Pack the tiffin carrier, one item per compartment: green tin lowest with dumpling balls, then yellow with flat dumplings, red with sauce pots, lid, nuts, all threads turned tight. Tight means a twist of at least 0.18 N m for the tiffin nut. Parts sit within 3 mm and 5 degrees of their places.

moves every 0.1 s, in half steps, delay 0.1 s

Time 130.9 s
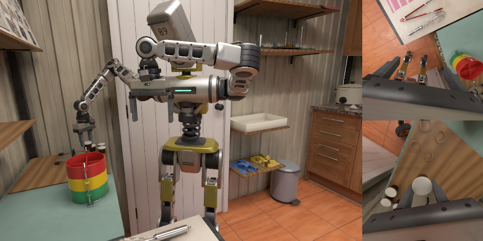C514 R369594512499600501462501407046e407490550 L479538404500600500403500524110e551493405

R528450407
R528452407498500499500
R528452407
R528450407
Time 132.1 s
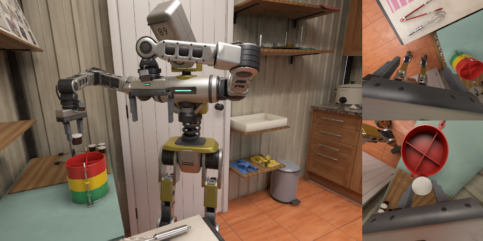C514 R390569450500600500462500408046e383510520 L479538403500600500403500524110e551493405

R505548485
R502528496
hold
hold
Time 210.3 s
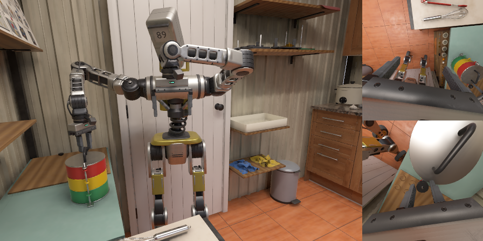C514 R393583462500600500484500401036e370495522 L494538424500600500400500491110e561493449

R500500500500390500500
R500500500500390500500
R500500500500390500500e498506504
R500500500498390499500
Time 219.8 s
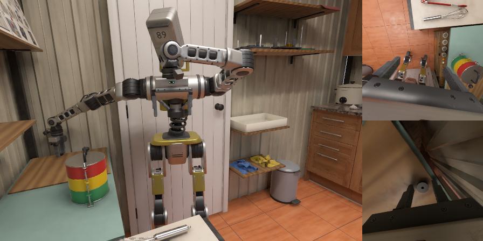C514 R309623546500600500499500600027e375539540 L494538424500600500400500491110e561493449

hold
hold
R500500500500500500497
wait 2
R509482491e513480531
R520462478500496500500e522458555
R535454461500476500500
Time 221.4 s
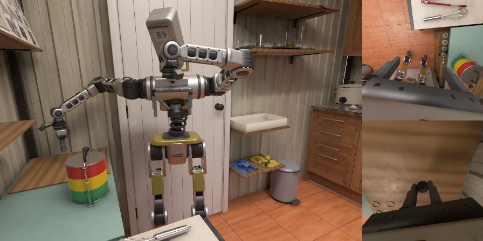C514 R334604517500600501436499577027e383514556 L494538424500600500400500491110e561493449

R564462420501448498500
R564464420501446498500
R564464420498446499500e488490483
R564462420498448499500e487496482
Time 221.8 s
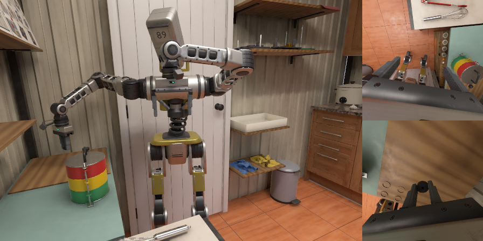C514 R348596500500600501411499545027e382508554 L494538424500600500400500491110e561493449

R564462420501448498500e478498471
R563464422501446498500
R562464421500446500500
R564462420498448499500
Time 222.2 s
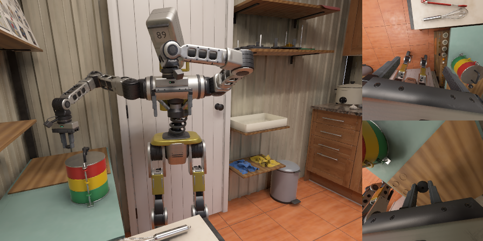C514 R362587483500600501400500506027e378507548 L494538424500600500400500491110e561493449

R564462420499448497500
R564464420501448498500e465520436
R564464420500446500500
R564462420500446500500
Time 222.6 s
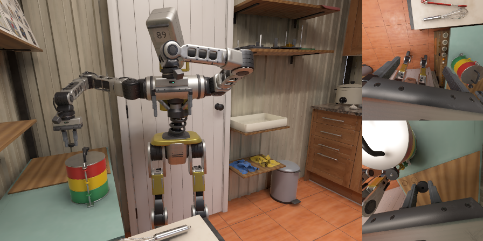C514 R376579466500600501406500467027e371509536 L494538424500600500400500491110e561493449

R563462422500448500500
R563464422498448499500
R563464422498448499500
R564464420500448500500
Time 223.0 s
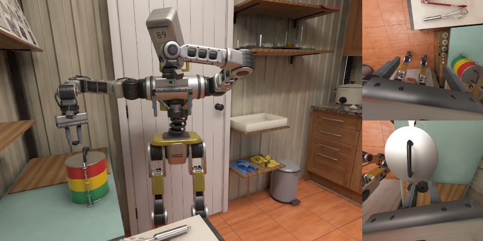C514 R390571449500600500426500432027e365514516 L494538424500600500400500491110e561493449

R564464420500446500500
R563474422500440500500
R560490425500438500500
R550524435498454499500
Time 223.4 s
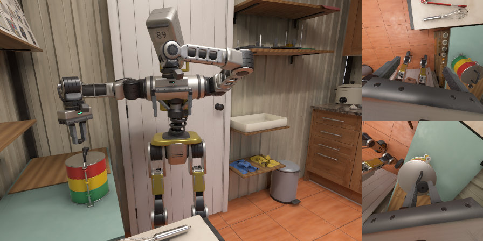C514 R406563430500600501467501406027e368522486 L494538424500600500400500491110e561493449

R537556452498476499500e519516449
R521564475e510510476
R509552491498498499500
R501530498
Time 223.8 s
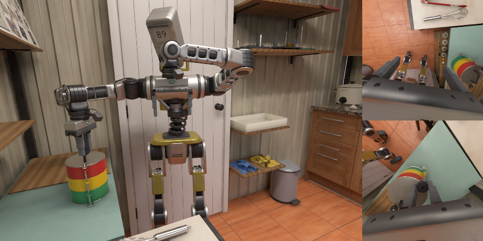C514 R413572421500600501483501401027e371524479 L494538424500600500400500491110e562493449

hold
hold
hold
hold
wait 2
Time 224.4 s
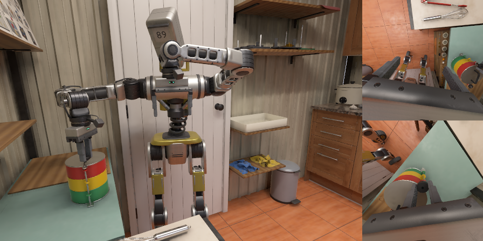C514 R413576421500600500483500401027e371525479 L494538424500600500400500491110e561493449

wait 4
R499502502
R496504500
R493506501
R490506502
R490506502
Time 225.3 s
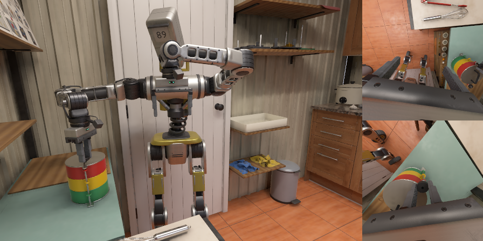C514 R412577421500600500483500401027e370525480 L494538424500600500400500491110e561493449

R493506501
R493506501
hold
R497504501
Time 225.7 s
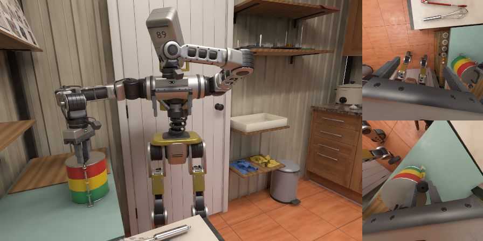C514 R410578422500600500483500401027e370525481 L494538424500600500400500491110e561493449

R500508500
R500510500
R500510500
R500510500
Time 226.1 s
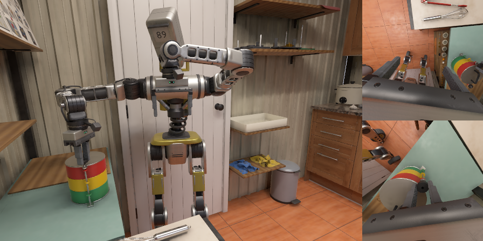C514 R410580422500600500483500401027e370525481 L494538424500600500400500491110e561493449

R500510500
R500510500502500501500
R500510500
R500508500
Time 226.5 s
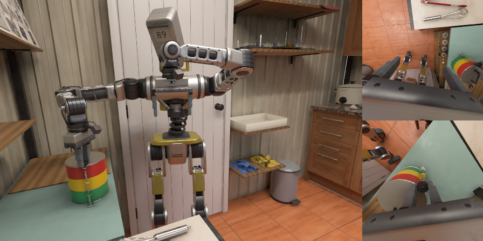C514 R410582421500600500483500401027e370526481 L494538424500600500400500491110e561493449

hold
hold
R502504501500546500500
R501504503500590500500
R501504503500606500500
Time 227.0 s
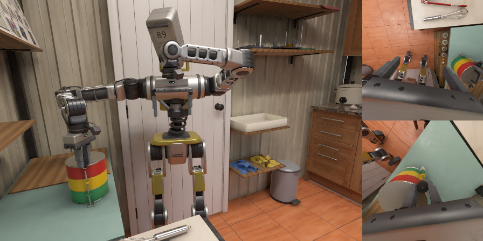C514 R410582421500600500461500408027e370526481 L494538425500600500400500491110e562493449

R501504503500608500500
R501504503500610500500
R501504503500608500500
R501502503501608498500
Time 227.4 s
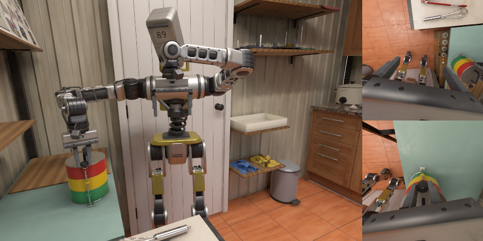C514 R410583421500600500411500455027e370526481 L494538424500600500400500491110e562493449

R501502503501610498500e501498498
R501502503502610501500
R501502503500608500500
R501502503500608500500
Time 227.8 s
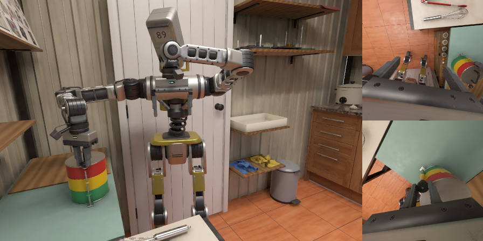C514 R410583421499600500406499533027e370526481 L494538424500600500400500491110e561493449

R501502503501610498500
R502502501501610498500e501498498
R502502501500608500500
R502502501500608500500
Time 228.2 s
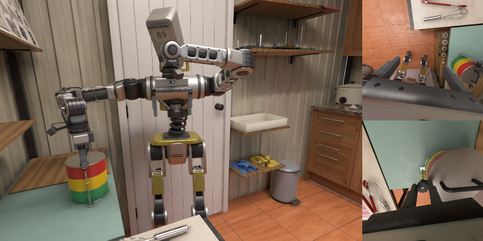C514 R410583421500600500468500595027e370526481 L494538425500600500400500491110e561493449

R502502501500608500500
R502502501500608500500
R502502501500600500500
R502502501500564500500
